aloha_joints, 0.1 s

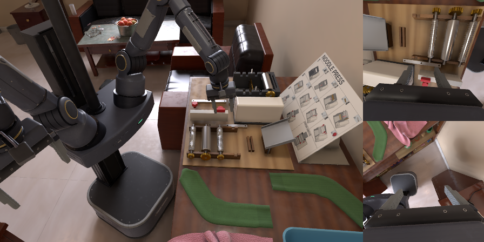R joints 49 1 36 80 -20 94 -16, 363 -406 394, 0 0 -100, 0 -100 0, 110. L joints -6 32 -4 99 -31 46 -42, 509 229 148, 15 7 -99, -89 -43 -16, 56. Torso joints 509. Base. Camera 766 -461 786, -41 59 -69, 85 52 -6
[-0.103, 0.551, -0.077, 1.721, -0.545, 0.805, -0.736, 0.51, 0.860, 0.011, 0.621, 1.403, -0.346, 1.640, -0.279, 1.00, 0.509, 0.000, 0.000, 0.000]

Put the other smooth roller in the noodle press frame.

[-0.157, 0.634, -0.047, 1.718, -0.500, 0.829, -0.663, 0.51, 0.860, 0.011, 0.621, 1.403, -0.346, 1.640, -0.280, 1.00, 0.509, 0.000, 0.000, -0.001]
